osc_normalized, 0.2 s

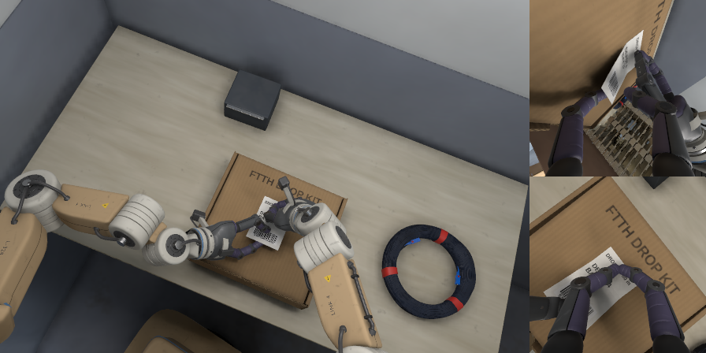R 555 39 907, 24 41 -88, 86 -51 0, 0, tips 0 -4 145, 0 7 146. L 472 34 925, 61 -54 -58, 71 3 71, 21, tips 0 17 146, 0 -20 147. Base. Camera 253 -13 1864, 34 11 -93, 53 -85 9

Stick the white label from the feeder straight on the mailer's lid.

[0.000, 0.000, 0.000, 0.000, 0.000, 0.000, 1.00, 0.000, 0.000, 0.000, 0.000, 0.000, 0.000, -0.009, -0.002, 0.000, 0.000, 0.000, 0.000, 0.66, 0.000, 0.000, 0.000, 0.000, 0.010, -0.005, 0.000, 0.000, 0.000]
